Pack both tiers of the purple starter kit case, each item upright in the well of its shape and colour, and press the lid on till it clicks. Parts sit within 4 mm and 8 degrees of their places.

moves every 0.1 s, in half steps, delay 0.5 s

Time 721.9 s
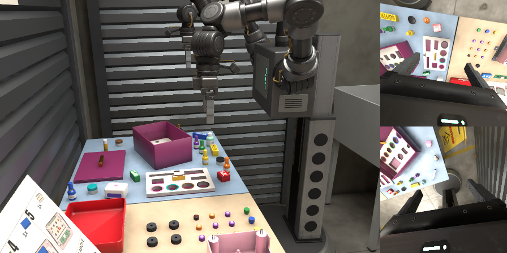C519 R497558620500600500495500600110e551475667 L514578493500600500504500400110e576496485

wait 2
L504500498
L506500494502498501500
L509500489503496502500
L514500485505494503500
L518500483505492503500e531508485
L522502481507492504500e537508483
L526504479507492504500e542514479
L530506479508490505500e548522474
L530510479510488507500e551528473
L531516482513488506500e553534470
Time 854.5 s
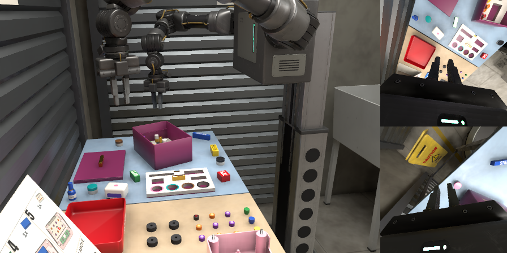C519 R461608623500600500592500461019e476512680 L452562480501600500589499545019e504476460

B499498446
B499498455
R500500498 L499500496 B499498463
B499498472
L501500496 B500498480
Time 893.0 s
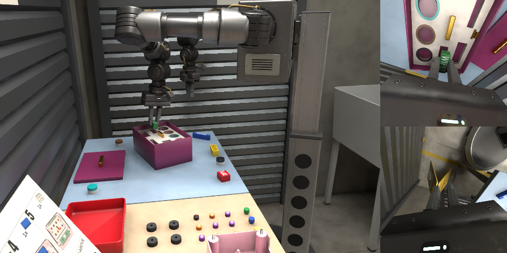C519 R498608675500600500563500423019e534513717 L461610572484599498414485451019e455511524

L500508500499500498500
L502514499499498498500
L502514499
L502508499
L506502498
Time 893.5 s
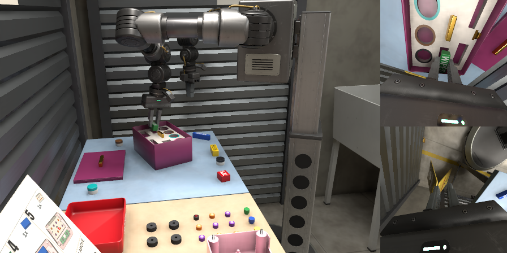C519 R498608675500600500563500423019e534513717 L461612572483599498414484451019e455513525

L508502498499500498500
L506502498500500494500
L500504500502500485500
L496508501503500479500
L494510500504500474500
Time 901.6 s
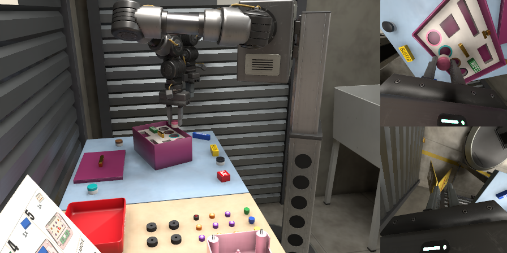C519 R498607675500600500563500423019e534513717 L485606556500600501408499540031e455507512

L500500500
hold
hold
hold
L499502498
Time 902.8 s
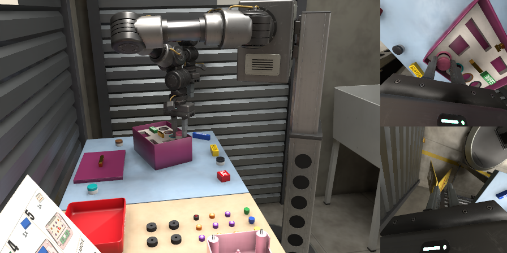C519 R498608675500600500563500423019e534513717 L489614546500600500414500550031e455515505

hold
hold
L500500500500502500510
L500500500500502500506
L500500500500500500500
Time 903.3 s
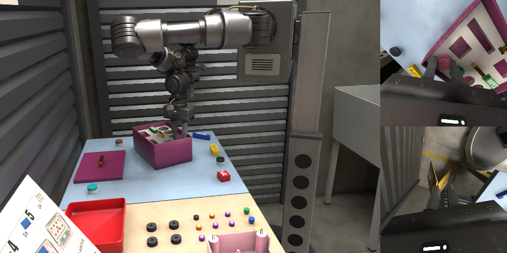C519 R498608675500600500563500423019e534513717 L489617546500600500414500550031e455518505

hold
hold
hold
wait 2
L502484499e497480503
L502466501500502500500e498462509
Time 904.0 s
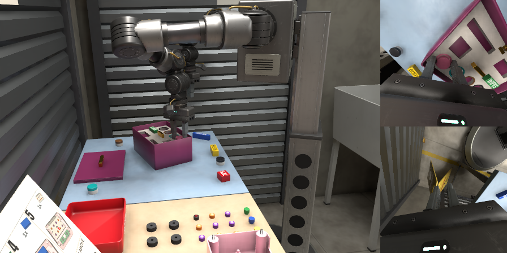C519 R498608675500600500563500423019e534513717 L489617546500600500414500551037e455518504

L505450513500510500500
L510446529500522500500
L521466556500544500500
L532498581500566500492
L536518598500578500500
L538522604500582500500
L540522603500582500500e521522627
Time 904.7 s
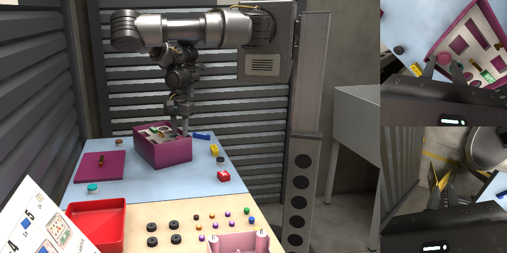C519 R498608675500600500563500423019e534513717 L489611547500600500415500553037e455512506

L542524605500584500500e528520623
L540524603500584500500e533518611
L539524601500582500500
L535524594502576499497
L529526579502564499497
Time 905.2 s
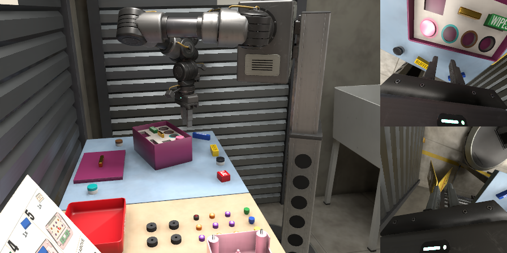C519 R498608675500600500563500423019e534513717 L496610567500600500456500590029e456513532

L520524553502544499500
L512520528500524500500
L505512511500510500500
hold
hold
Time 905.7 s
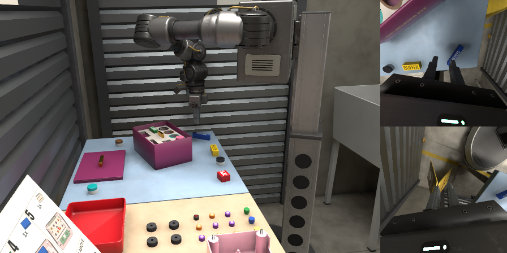C519 R498608675500600500563500423019e534513717 L507616593500600499526501596026e465518560

hold
hold
L500510500
L500524500
L502542499
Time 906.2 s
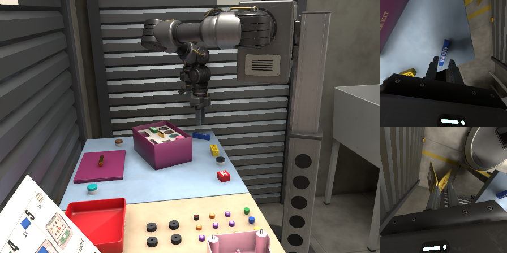C519 R498608675500600500563500423019e534513717 L510620601500600499547500588026e469521567

L502552499
L504552499502502499500
L502544499
L500530500
L500518500501500502496
L502510499
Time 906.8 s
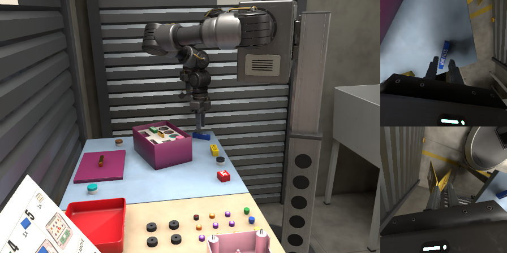C519 R498608675500600500563500423019e534513717 L510626601500600499547500588026e470525567

hold
L500502500500500500496
hold
L500500500500500500496
hold
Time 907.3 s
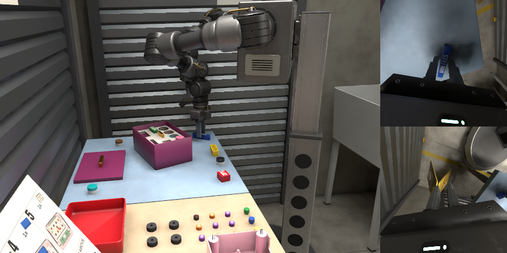C519 R498608675500600500563500423019e534513717 L510635601500600500548500588026e471533567

L500500500500500500496
hold
hold
L500484500
L499466498
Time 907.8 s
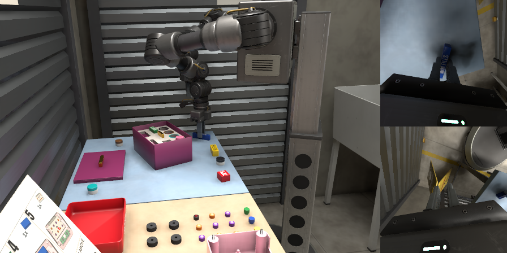C519 R498608675500600500563500423019e534513717 L510635601500600500548500588014e471534567

L494436491500502500500
L487414481498504501500
L474406463496510501500
L462414444497514503500
L447432425495518503500
L440452412495522503500
L434468408493524504500
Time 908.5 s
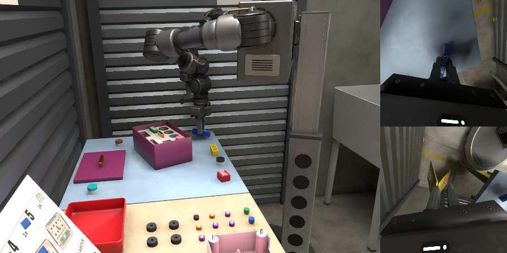C519 R498608675500600500563500423019e534513717 L510628600500600500548500588013e470529566

L433476404493524504500
L431480402493524504500
L433482404493524504500
L433484404493526504500e489472395
L433484404493526504500
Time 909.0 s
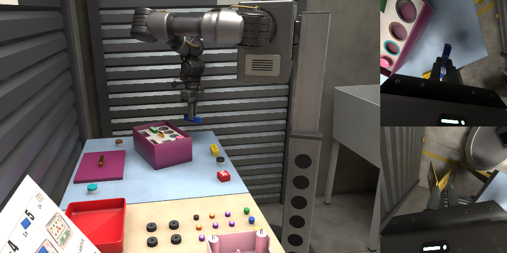C519 R498608675500600500563500423019e534513717 L499609585497600497559504580013e462511552

L434492406493524504500
L434506408492522502500
L447528423492520502500
L460546444494514502500
L480546472497508503500
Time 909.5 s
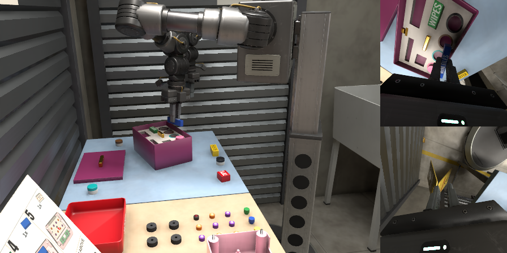C519 R498608675500600500563500423019e534513717 L482604561493599493575510565013e456504525

L491534490
Le499506502
hold
L501500502
L502502499
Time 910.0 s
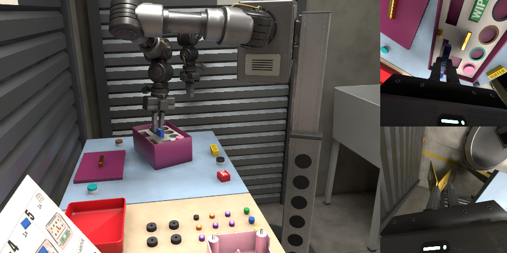C519 R498607675500600500563500423019e534513717 L467608540489599489585515550013e456506502

hold
hold
hold
L499506502502502501500
L499512504
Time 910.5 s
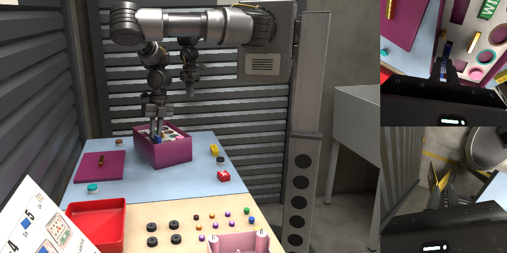C519 R498608675500600500563500423019e534513717 L466612539488599488586516549013e456509501

L501512504
L501508502502500501500
L501504504
L503502505502500499500
L503502505505500495500
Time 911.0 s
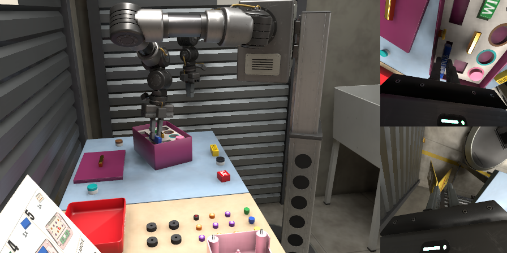C519 R498608675500600500563500423019e534513717 L466613539487599489586516548013e456509501

L501504502510500489500
L497508497514500484500
L497510495516500483500
L497508495512500489500
L499504498
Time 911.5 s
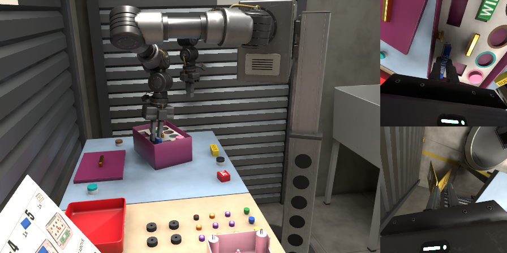C519 R498608675500600500563500423019e534513717 L466615541487599491586515548013e456511501

L501502502502500499500
hold
hold
hold
L501500498500500500510
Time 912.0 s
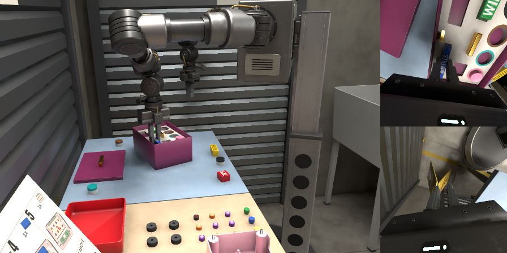C519 R498607675500600500563500423019e534513717 L466617540499600501587500549013e458514489

L502500499500500500505
hold
hold
hold
hold
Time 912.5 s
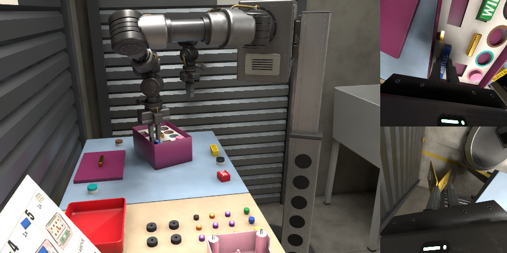C519 R498608675500600500563500423019e534513717 L466617540499600502587500549013e459514488

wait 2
L500484500
L498468499
L492448492500502500500
L482442480500504500500
L463462454498512501500
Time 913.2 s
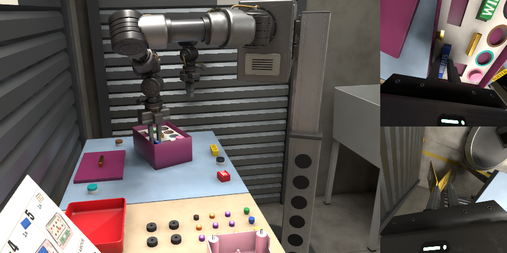C519 R498608675500600500563500423019e534513717 L466617540499600502587500549018e459514488

L445494432498516499527e525490440
L431516417499520498500e530508432
L425520410500520500500e532522434
L424520408498522501500
L427520410498522501500
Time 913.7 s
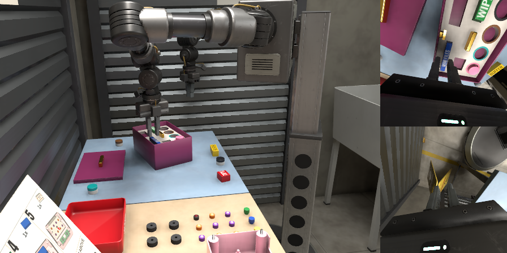C519 R498608675500600500563500423019e534513717 L464608538499600502588500548018e460507485

L428518414498522501500
L426518414498522501500
L425520412498522501500e507520488
L427522412500520500500e504526493
L436524422500518500500e495520503
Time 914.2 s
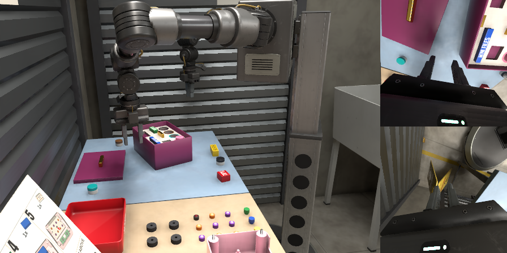C519 R498608675500600500563500423019e534513717 L447610518500600501595500533045e467509469

L446522436499516502500
L465520460499512502500
L480518478
L492510492
hold
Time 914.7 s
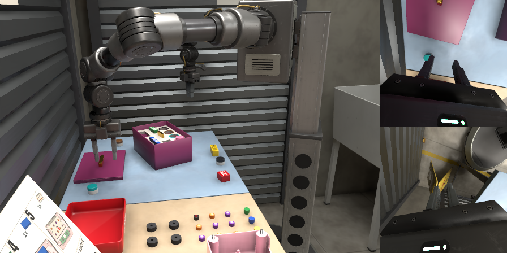C519 R498608675500600500563500423019e534513717 L430614498500600500599500516045e470514464

hold
hold
hold
L500510500500502500500
L501524502
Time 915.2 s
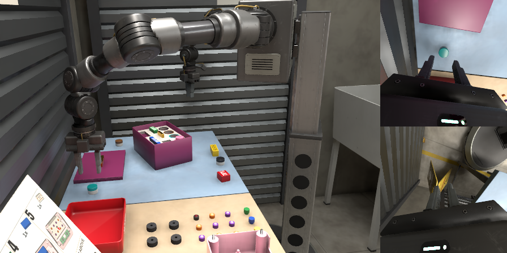C519 R498608675500600500563500423019e534513717 L420620486500600500600500506045e468517467

L501544502
L501556504
L501556502500502500500
L501544502
L502530499
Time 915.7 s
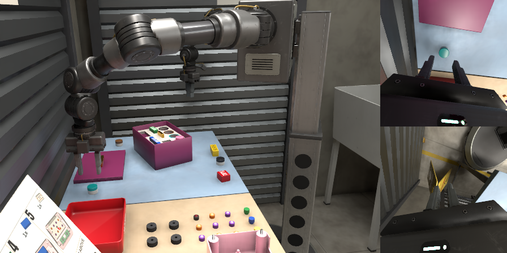C519 R498608675500600500563500423019e534513717 L420621486500600500600500505045e468517467

L500518500500500500492
L500510500
L500504500
L500502500500500500492
hold
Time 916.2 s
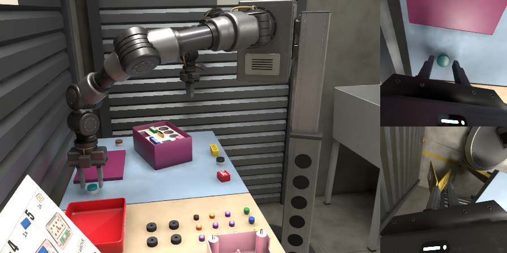C519 R498608675500600500563500423019e534513717 L420633486500600500600500504045e467525471

L500500500500500500492
hold
hold
L502486501
L503470503
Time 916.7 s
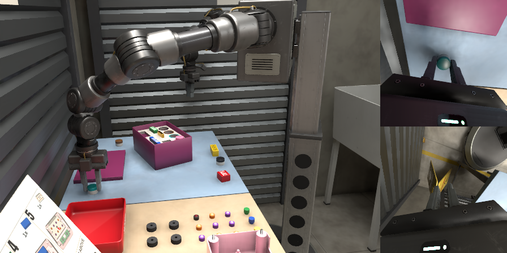C519 R498608675500600500563500423019e534513717 L420635486500600500600500504031e466527472

L509444510500502500500
L521424524500506500500
L538418542500510500500
L553428559500514500500
L562448571499516498500
L566464578499518498500
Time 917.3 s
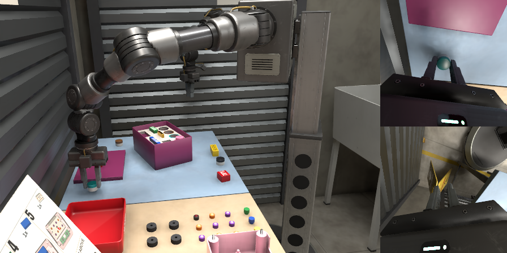C519 R498608675500600500563500423019e534513717 L420632487500600500600500504031e467525471

L569474583499518498500e494480508
L571478583502518499500e490480517
L574478584502520499500e486484524
L573478582499520498500
L571480583499520498500
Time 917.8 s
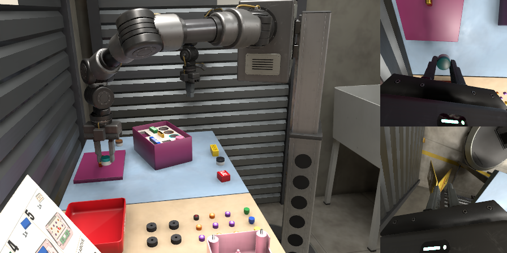C519 R498607675500600500563500423019e533513716 L432614500500600500600500494031e470513464

L569480583499518498500
L571480583502518499500
L571480583502518499500e471486570
L573480582500520500500e469484585
L571484583499520498500e470486599
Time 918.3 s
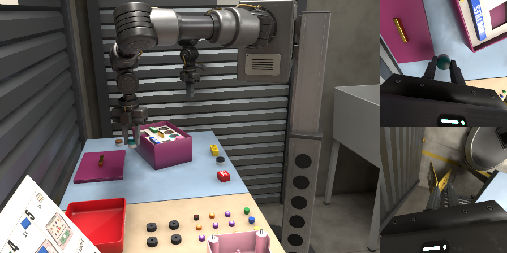C519 R498607675500600500563500423019e533513716 L450609521500600499597500477031e467509470

L571496583499520498500
L568510579500518500500
L553530560500514500500
L538544542502510499500
L520544520
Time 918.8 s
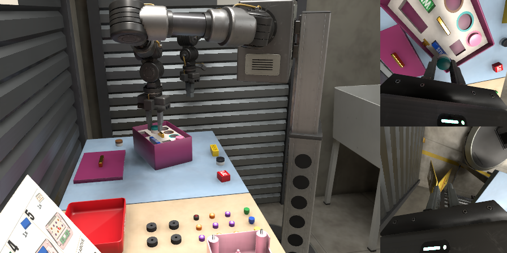C519 R498608675500600500563500423019e533513716 L469604541499600500592501461031e460506487

L508532506
L501516502
L500506500
hold
hold
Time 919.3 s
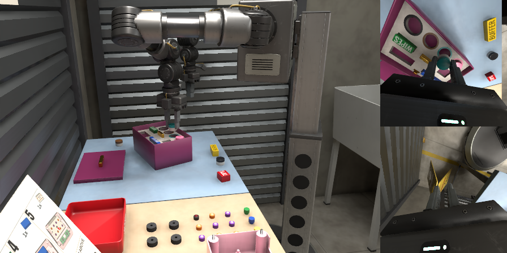C519 R498608675500600500563500423019e534513717 L482610557500600500586500449031e455511511

hold
L500504500
L501510502
L502514501
L502512499
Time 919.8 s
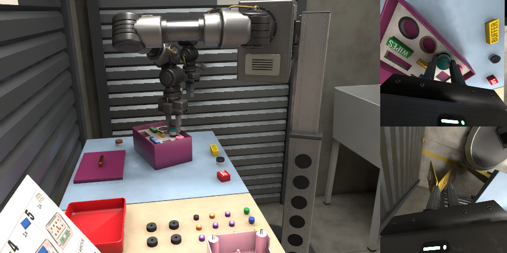C519 R498608675500600500563500423019e534513717 L483613558500600500586500449031e455515512

L500512500
L500510500
hold
L500502500
hold
hold
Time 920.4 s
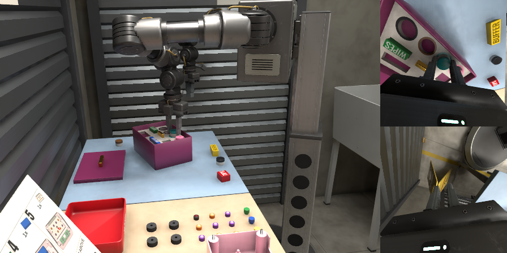C519 R498608675500600500563500423019e534513717 L483615558500600500586500449031e455517512

hold
L500500500500500500510
L500500500500500500506
hold
hold
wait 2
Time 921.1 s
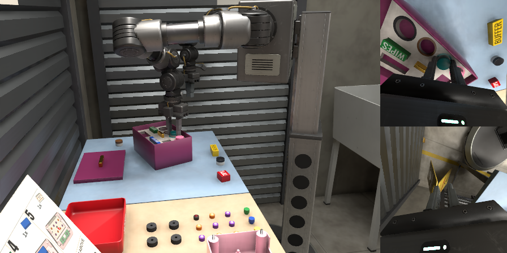C519 R498608675500600500563500423019e534513717 L483617558500600500586500449031e455519512

L500486500
L494470502
L476450510
L453440519e503442497
L427452530500498500500e502446501
L409474538500496500508e502472506
L400496543e500492516
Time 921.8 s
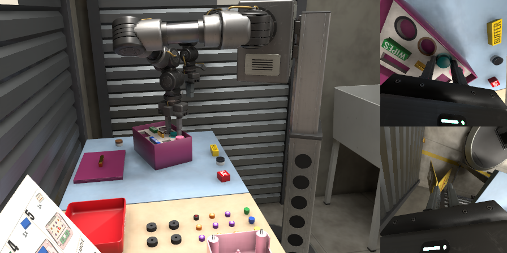C519 R498608675500600500563500423019e534513717 L483615558500600500586500449037e455518512

L398510543500498500500
L398510543500498500500
L400512543500496500500
L399516541
L399518541501496502500
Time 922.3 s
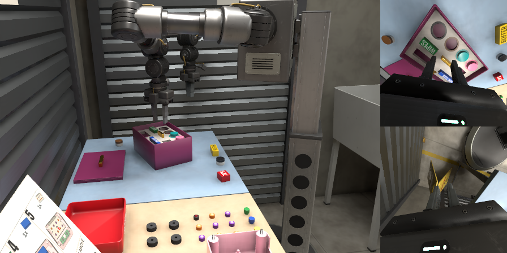C519 R498608675500600500563500423019e533512716 L467605565500600500587500451037e455507512

L400524543
L405532541501498502500
L422540533499498502500
L442546524499498502500
L467542515
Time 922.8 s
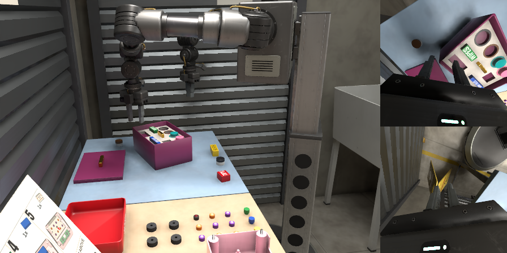C519 R498607675500600500563500423019e534513717 L441608576501600500588499453045e455510522

L485532506
hold
L499506498
hold
hold
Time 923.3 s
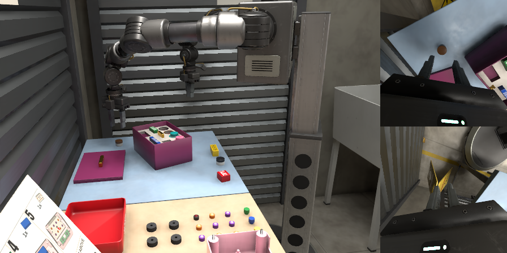C519 R498608675500600500563500423019e534513717 L421617584500600500589500455045e458519542

hold
L502512499
L502526501
L504544501
L503554503
L504556501
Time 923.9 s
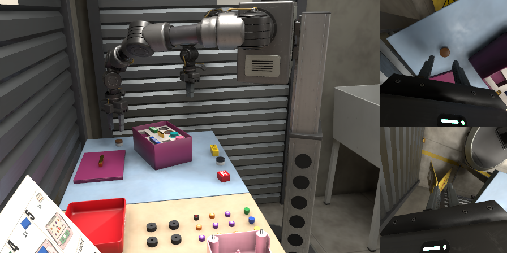C519 R498608675500600500563500423019e534513717 L420620585500600500589500455045e459523545

L502546501
L500532500
L500520500500500500492
L500508500
L502504499
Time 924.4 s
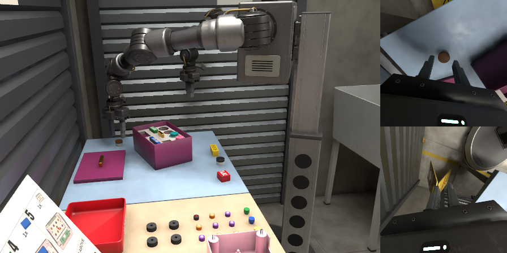C519 R498608675500600500563500423019e534513717 L420629585500600500589500455045e461529547

L500502500
L500502500500500500492
hold
L500500500500500500492
hold
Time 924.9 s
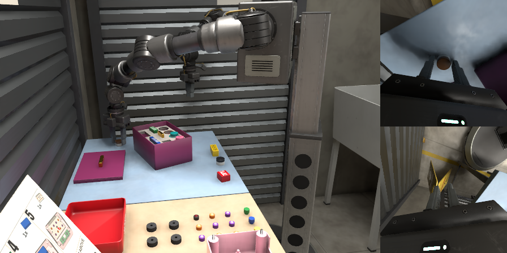C519 R498608675500600500563500423019e534513717 L421635585500600500589500455043e463535550

hold
L500486500
L502468499
L505438497
L511414495
L529402490
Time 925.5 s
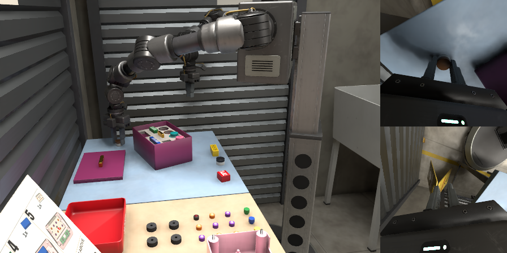C519 R498608675500600500563500423019e534513717 L421636585500600500589500455031e463536551

L550406487
L573424479499502498500
L590442474499504498500
L601464469499504498500
L605478468499504498500
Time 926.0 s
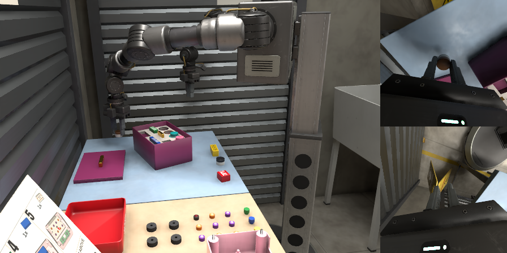C519 R498608675500600500563500423019e534513717 L422622585499600500589500455031e459526545

L609488467499504498500
L612492469499504498500
L612498469
L608508470499502498500
L590524474499504498500
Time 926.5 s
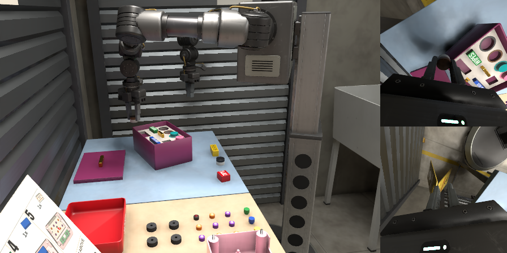C519 R498608675500600500563500423019e534513717 L443606579499600500588501453031e455510527

L569538480
L538538488
L517530493
L504516499
L502506499
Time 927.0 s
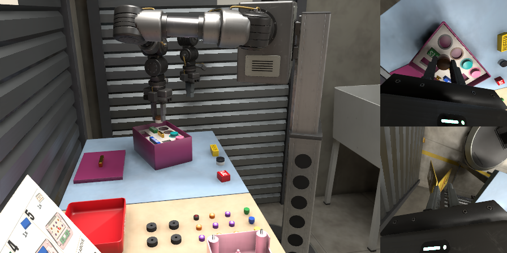C519 R498608675500600500563500423019e534513717 L467605571499600500587501450031e455510519

hold
hold
L500500500
hold
hold
